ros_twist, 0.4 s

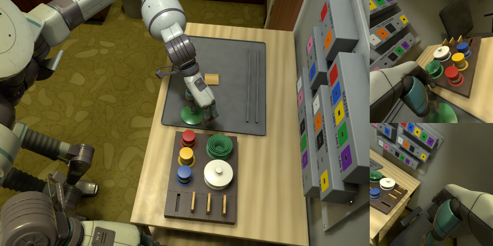R 576 -395 320, 0 0 -100, 100 0 0, 119, tips 21 -14 152, 30 130 154, 6 130 155. L 695 142 91, 0 0 -100, -79 61 0, 37, tips 22 -28 153, 34 -86 155, 9 -86 154. Base. Camera 727 -524 1060, -7 54 -84, 99 12 -1

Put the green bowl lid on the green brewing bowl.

right_twist: {linear: {x: 0.000, y: 0.000, z: 0.000}, angular: {x: 0.00, y: 0.00, z: 0.00}}
right_gripper: {position: 0.119}
right_thumb: {thumb_x: 0.000, thumb_y: 0.000, thumb_z: 0.000}
right_index: {index_x: 0.000, index_y: 0.000, index_z: 0.000}
right_middle: {middle_x: 0.000, middle_y: 0.000, middle_z: 0.000}
left_twist: {linear: {x: -0.065, y: 0.091, z: -0.064}, angular: {x: 0.00, y: 0.00, z: 0.00}}
left_gripper: {position: 0.038}
left_thumb: {thumb_x: 0.000, thumb_y: 0.000, thumb_z: 0.000}
left_index: {index_x: 0.000, index_y: 0.000, index_z: 0.000}
left_middle: {middle_x: 0.000, middle_y: 0.000, middle_z: 0.000}
cmd_vel: {linear: {x: 0.000, y: 0.000}, angular: {z: 0.000}}
